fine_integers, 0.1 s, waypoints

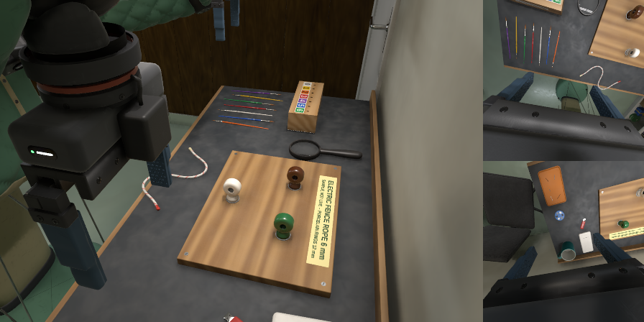R 749 -371 1148, 0 0 -100, 0 100 0, 110. L 635 286 1117, 0 0 -100, 0 -100 0, 110. Camera 905 -557 1371, -22 77 -60, 96 27 -2
74905,-37146,114826,5,-31407,5,11000,63469,28573,111715,-31409,-2,16,11000

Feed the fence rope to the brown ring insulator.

74905,-37146,114826,5,-31407,5,10700,63469,28573,111715,-31409,-2,16,10700
